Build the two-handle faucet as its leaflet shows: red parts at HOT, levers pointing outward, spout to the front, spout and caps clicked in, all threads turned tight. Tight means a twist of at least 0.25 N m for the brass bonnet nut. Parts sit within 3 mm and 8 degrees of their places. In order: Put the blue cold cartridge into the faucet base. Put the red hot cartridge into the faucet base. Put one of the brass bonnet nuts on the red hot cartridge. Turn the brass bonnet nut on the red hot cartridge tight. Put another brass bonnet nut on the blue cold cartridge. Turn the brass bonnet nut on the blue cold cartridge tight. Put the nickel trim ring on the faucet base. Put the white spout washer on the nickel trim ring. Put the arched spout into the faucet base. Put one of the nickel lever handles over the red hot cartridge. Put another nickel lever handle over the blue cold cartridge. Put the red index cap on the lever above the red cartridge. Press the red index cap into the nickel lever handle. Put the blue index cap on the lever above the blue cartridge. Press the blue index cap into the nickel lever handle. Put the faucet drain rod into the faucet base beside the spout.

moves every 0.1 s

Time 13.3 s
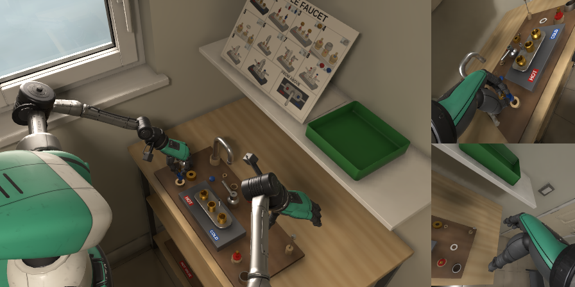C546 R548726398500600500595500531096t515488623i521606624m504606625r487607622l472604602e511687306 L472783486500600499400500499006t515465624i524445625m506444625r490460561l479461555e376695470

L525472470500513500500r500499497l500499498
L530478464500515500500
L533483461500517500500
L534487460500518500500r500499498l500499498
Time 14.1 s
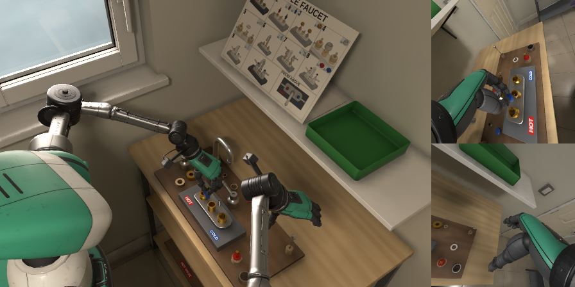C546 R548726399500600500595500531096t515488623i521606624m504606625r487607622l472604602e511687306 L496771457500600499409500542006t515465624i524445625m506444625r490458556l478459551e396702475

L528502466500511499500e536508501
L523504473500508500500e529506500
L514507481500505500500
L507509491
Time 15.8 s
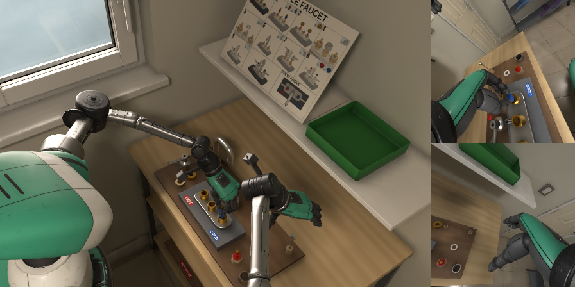C546 R548726398500600500595500531096t515488623i521606624m504606625r487607622l472604602e511688306 L508777443499600501425499566006t516465624i524445625m506444625r490458556l478458551e412707475

L500505500
L500505500
L500505500
L500505500
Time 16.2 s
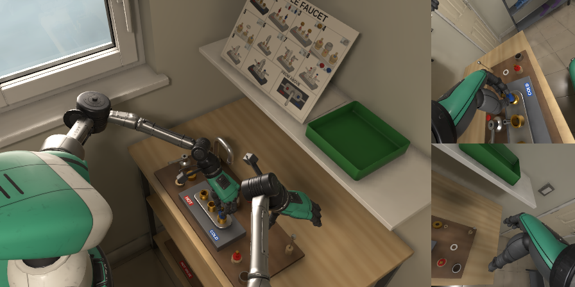C546 R548726398500600500595500531096t515488623i521606624m504606625r487607622l472604602e511688306 L508779443499600501425499566006t516465624i524445625m506444625r490458556l478458551e413707475

L499506500
L499505499
L500505499
L500504500
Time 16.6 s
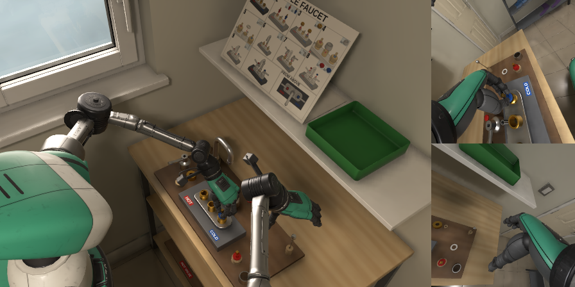C546 R548726398500600500595500531096t515488623i521606624m504606625r487607622l472604602e511688306 L508781442499600501425499566006t515465624i524445625m506444625r490458556l478458551e413708475

L500504500
L500503500
L500503500
hold
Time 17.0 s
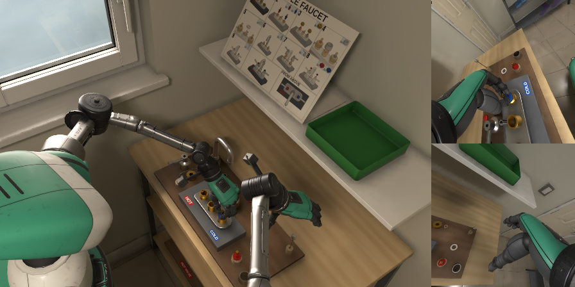C546 R548726398500600500595500531096t515488623i521606624m504606625r487607622l472604602e511688306 L508782443499600501425499566006t516465624i524445625m506444625r490458556l478458551e413709475

hold
L500501500t501493498i499504499m500504498r500499500
Lt500497499i500501499m500501499r500499500
Lt500501500i500499500m500499500r500501500
L499499500t500501500m500499500r500501500
L499493500t500502500i500498500m500498500
L500486500t500502500i500497500m500497500
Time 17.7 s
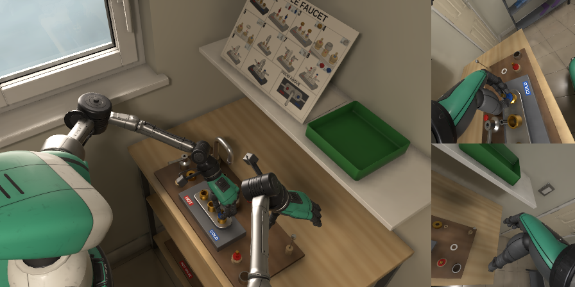C546 R548726399500600500595500531096t515488623i521606624m504606625r487607622l472604602e511688306 L508781443499600501424499566010t515467624i524443625m506442625r490458556l478458551e413708475

L501475499t500506500i500492500m500493500r500500501l500501501
L502467496t500508500i500490500m500490500r500502503l501503503
L504465491500499500500t500506500r500501506l500501504
L505470486500498500500r500501504l501502504
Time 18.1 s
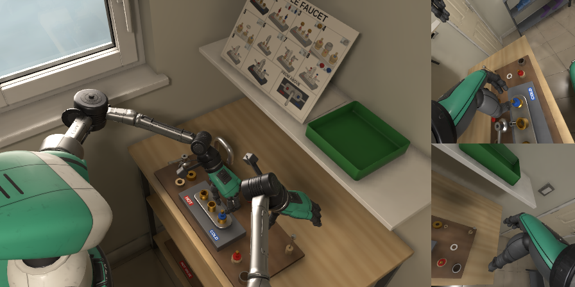C546 R548726398500600500595500531096t515488623i521606624m504606625r487607622l472604602e511688306 L509768440500600501424499565027t515474624i524433625m507432625r490460560l478460554e412706475

L508480479499498500500i499498500r500500503l501501505e508493500
L511493473r500500502l501501504
L514507466499498500500r500500502l500500504
L515519462499497500500r500500502l500500502
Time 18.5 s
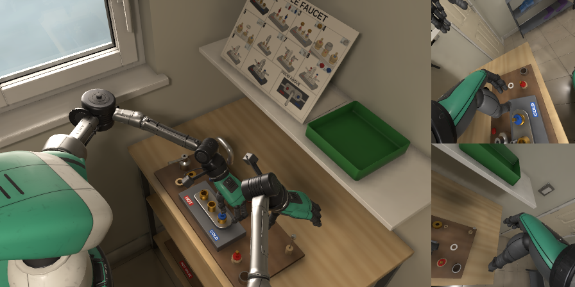C546 R548726398500600500595500531096t515488623i521606624m504606625r487607622l472604602e511688306 L513766430500600500422499563028t515475624i523432625m507431625r490460563l479461558e418705475

L514527462499497500500r500500502
L513530465r500500502
L510529473r500500502
L507526481499499499500
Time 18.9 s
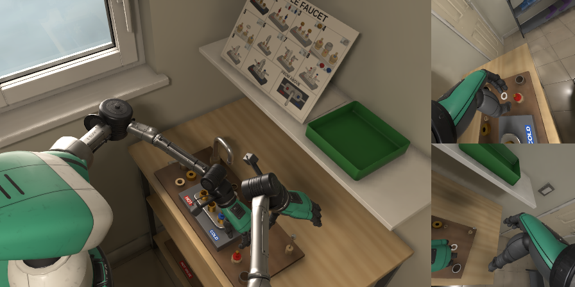C546 R548726398500600500595500531096t515488623i521606624m504606625r487607622l472604602e511688306 L519779415499600500421499561028t515475624i523431625m507431625r490460566l478461559e429710471

L504519490
L501512496
L500506500
hold
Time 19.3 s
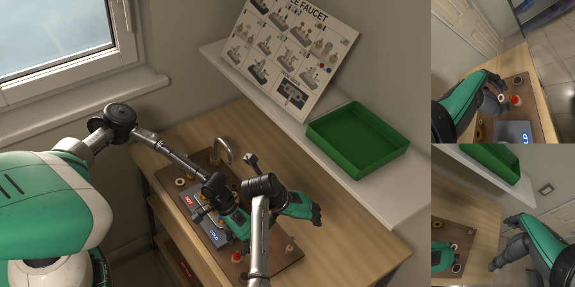C546 R548726399500600500595500531096t515488623i521606624m504606625r487607622l472604602e511688306 L519784414500600499420501560028t515475624i523431625m507431625r490460566l478461559e431713470

hold
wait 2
L499503500501499500500
L500508500
L500513500
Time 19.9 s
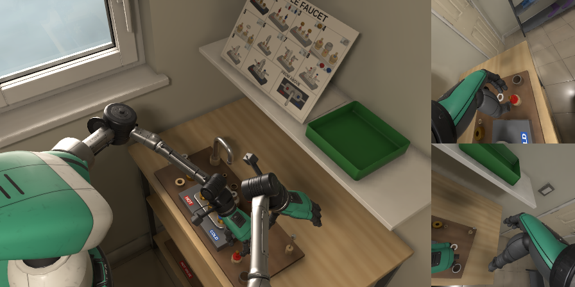C546 R548726398500600500595500531096t515488623i521606624m504606625r487607622l472604602e511688306 L519786414500600500420500560028t515475624i523431625m507431625r490460566l478461559e431713469

L500515500e505502497
L499516500
L500514500500500500500
L499512500
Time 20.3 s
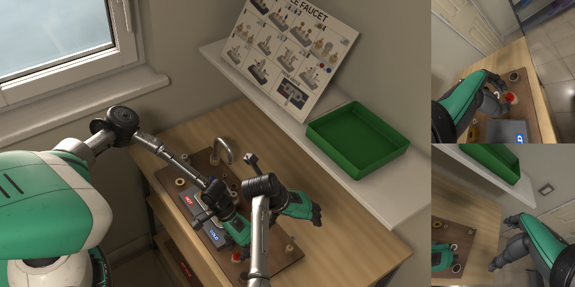C546 R548726398500600500595500531096t515488623i521606624m504606625r487607622l472604602e511687306 L519792414499600500420500560028t515475624i523431625m507431625r490460566l478461559e432715468

L500507500
L500504500
hold
hold
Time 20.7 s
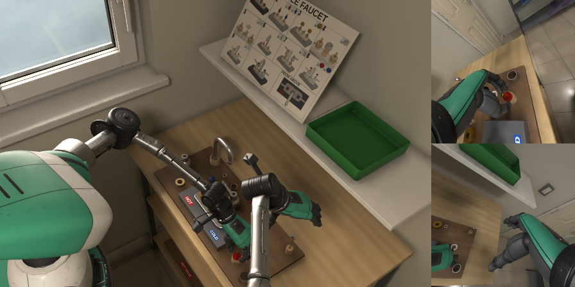C546 R548726398500600500595500531096t515488623i521606624m504606625r487607622l472604602e511688306 L519794414499600500420500560028t515475624i523431625m507431625r490460566l478461559e433716468

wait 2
L500499500t500498500i500502500m500502500
Lt500496500i500504500m500504500
Li500504500m500504500
Lt500496500i500504500m500504500
Lt500497500i500504500m500504500
